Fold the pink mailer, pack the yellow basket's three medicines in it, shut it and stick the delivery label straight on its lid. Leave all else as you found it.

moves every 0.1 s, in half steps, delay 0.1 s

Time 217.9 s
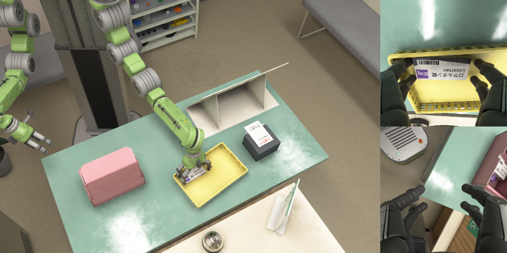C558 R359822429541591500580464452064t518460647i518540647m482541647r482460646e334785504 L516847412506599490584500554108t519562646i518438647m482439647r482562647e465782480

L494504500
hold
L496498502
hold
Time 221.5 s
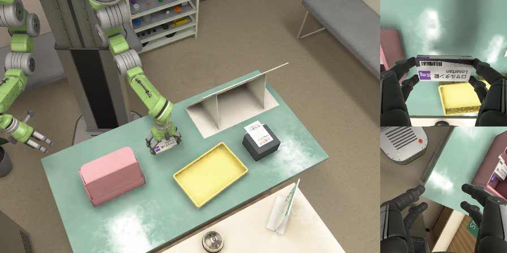C558 R359822429541591500580464452064t518460647i518540647m482541647r482460646e334785504 L477825434500600501589500546094t519556647i518446647m482446647r482556647e442776503

L384500475500500502500
L388498457496500500500
L390500449494500498500
L391500445492500498500
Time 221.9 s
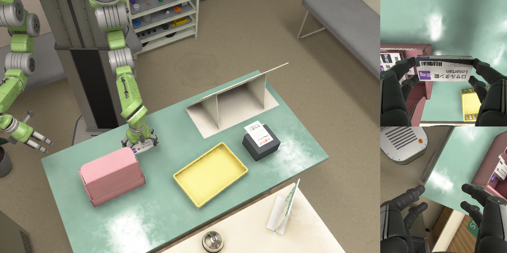C558 R359822429541591500580464452064t518460647i518540647m482541647r482460646e334785504 L453825428500600500589500546094t519556647i518446647m482446647r482556647e437777502

L395500441488500496500
L409506437488500496500
L429514433488500496500
L457532438490500498500
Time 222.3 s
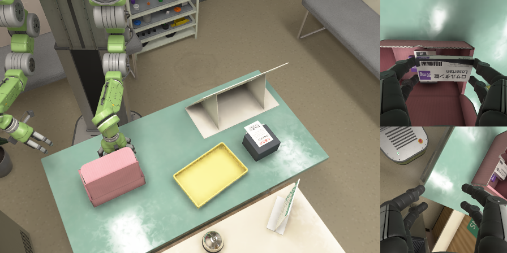C558 R359822429541591500580464452064t518460647i518540647m482541647r482460646e334785504 L433826415504600494589499546094t519556647i518446647m482446647r482556647e432777494

L480548450492500498500
L496552470
L502546490
L502536500
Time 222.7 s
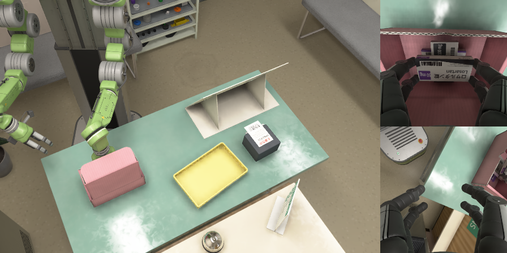C558 R359822429541591500580464452064t518460647i518540647m482541647r482460646e334785504 L429836406506599490589499546094t519556647i518446647m482446647r482556647e431781489

L500526504
L500512502
hold
hold
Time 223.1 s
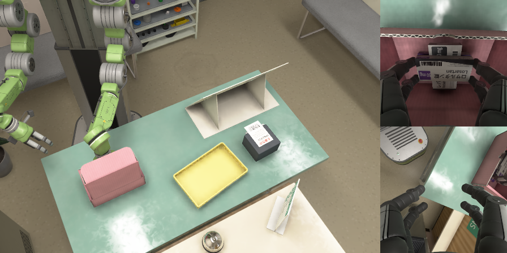C558 R359822429541591500580464452064t518460647i518540647m482541647r482460646e334785504 L429840406506599489589500546094t519556647i518446647m482446647r482556647e431783489

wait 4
L502500502
hold
hold
hold
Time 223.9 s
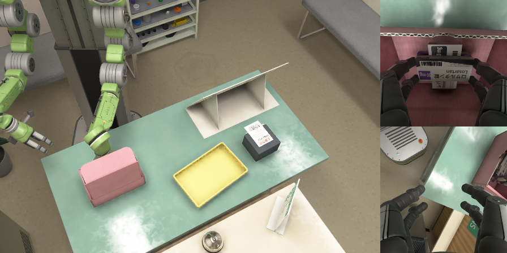C558 R359822429541591500580464452064t518460647i518540647m482541647r482460646e334785504 L430841406506599489589500546094t519556647i518446647m482446647r482556647e431783489

R502506490508510492500t500494500i500506500m500505500r500494500 Lt500496501i500507501m500507501r500492501
R502512478518518482500t500489500i500511500m500511500r500488500 Lt500500501i500500501m500500501r500500501
R502516472522522478500t500484500i500516500m500516500r500484500 L500498502t500501500i500499500m500499500r500501500
R502516470520522480500t500483500i500518500m500518500r500482500 L500494502t500502500i500499500m500499500r500501500
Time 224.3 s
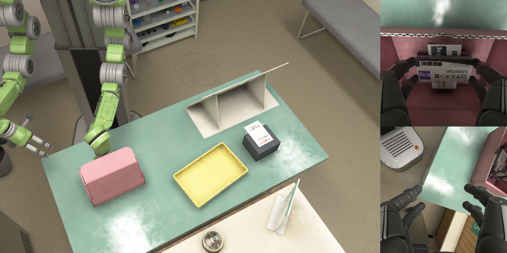C558 R360824425550586505571462440084t518449647i518550647m482550647r482450647e333783498 L430840406506599489589500546097t519558647i518444647m482445647r482558647e431783489

R502516472520522480500t500481500i500519500m500518500r500482500 L500474504498500500500i500499500m500498500r500502500
R502516474520524478500t500484500i500518499m500518500r500482500 L498448510t500502500i500498500m500498500r500502500
R504514474520524478500t500487498i500518496m500518496r500482496 L490434524498500500500t500505500i500493500m500494500r500506500
R502516474520524480500t500485494i500517493m500517493r500483493 L482434542500498500500t500504500i500494500r500504500e496486528
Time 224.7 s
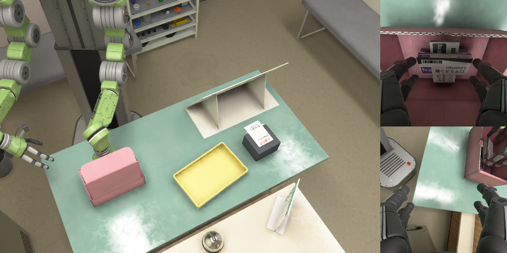C558 R361827419564577508554463424126t518428646i518573646m482573646r482427646e331783491 L429832408506599488589501546103t519561647i518442647m482442647r482561647e431780492

R502516474520522480500t500482490i500518490m500518490r500482490 L473434556502486500500r500502500
R502516474520522480500t500480487i500519488m500519488r500481488 L467434562502474502500
R504516472520522478500t500483487i500517489m500517489r500482489 L465430556500460506500m500499499
R504518474520524478500i500512492 L466430544498452510500
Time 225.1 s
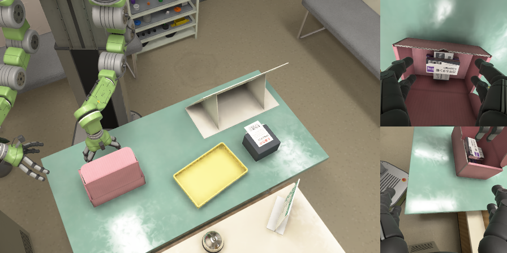C558 R362830413576565508536470412126t518405633i518594634m482594634r482406634e328783484 L423818419506599488579502561110t519563647i518438647m482438647r482563647e430776500

R504518474520524480500m500506496r500494496 L470434524492448516500
R504518474520524480500 L474438506484450520500
R504516474520524480500 L474440494480452520500
R502516474522522480500 L474440490478452520500
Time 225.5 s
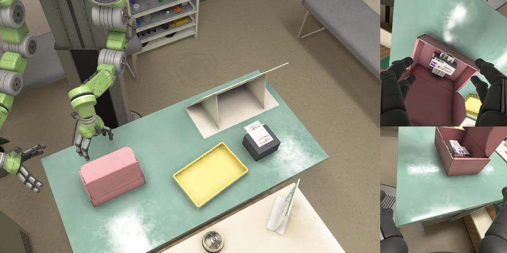C558 R363834407585552504516481403126t518401628i518600630m482600630r482400630e325784478 L416805421499598479552518583110t519563647i518438647m482438646r482563647e429777503

R504516474520522480500 L476440488478452522500
R504516474520524480500 L476442488478454522500
R504518476520522480500 L478448490480460518500
R504514478518520482500 L482458492482466514500
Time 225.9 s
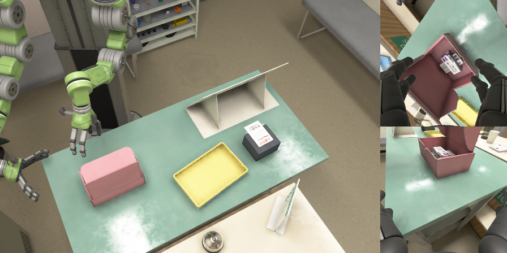C558 R364837401592538497499495400126t518401628i518600630m482600630r482400630e323785473 L411793417495593463519538591110t519563647i518438647m482438646r482563647e429777504

R502508488510514490500 L490476496490480508500
Re500518504 L498490500e492538470
Re502516506 Le494538472
hold
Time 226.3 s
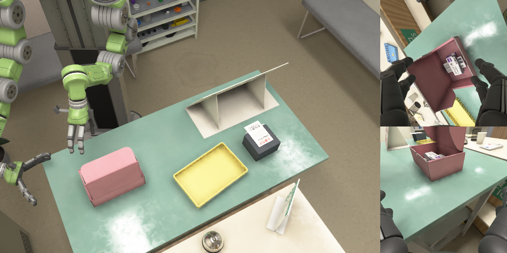C558 R364838399594534493493500400126t518401628i518600630m482600630r482400630e322787472 L410789416495591458509542590110t519563647i518438647m482438646r482563647e427782500

L502502502500500500500
hold
hold
hold
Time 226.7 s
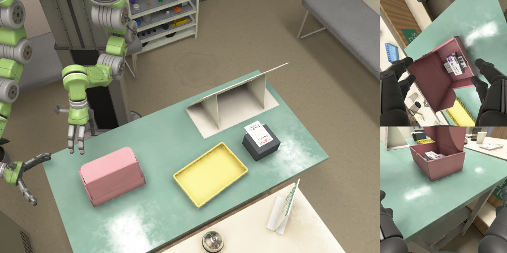C558 R364838399594535493493500400126t518401628i518600630m482600630r482400630e322787473 L410790416496591458509542590110t519563647i518438647m482438646r482563647e428782500

L500498502
R502498500
R504498500
hold
hold
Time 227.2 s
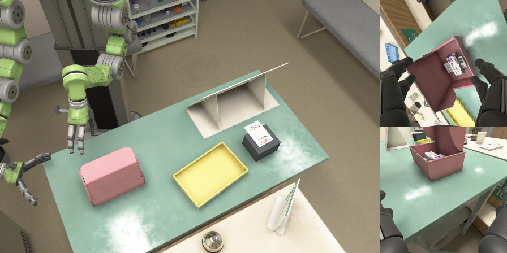C558 R365838399594535493493500400126t518401628i518600630m482600630r482400630e323787473 L410790416496591458509542590110t519563647i518438647m482438646r482563647e428782500

hold
B500498503
B502491513
B504482528
B507472543
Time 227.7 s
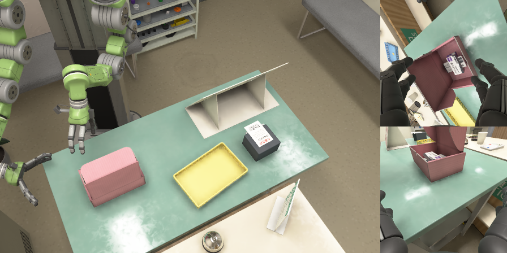C558 R367838398594535495495500400126t518401628i518600630m482600630r482400630e322787469 L411789417496591458507542590110t519563647i518438647m482438646r482563647e426782501

B509465554
B511458564
B512454571
B514451576
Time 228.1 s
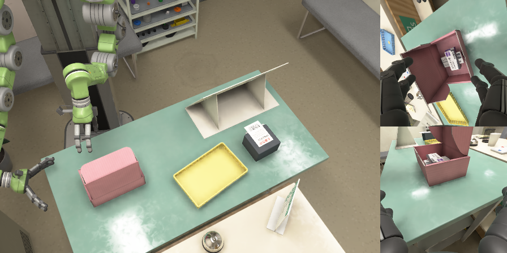C558 R375838392593535511511500401126t518401628i518600630m482600630r482400630e319787454 L416790418503591458492542590110t519563647i518438647m482438646r482563647e416782504

B514451576
B513453574
B512456569
B511461561
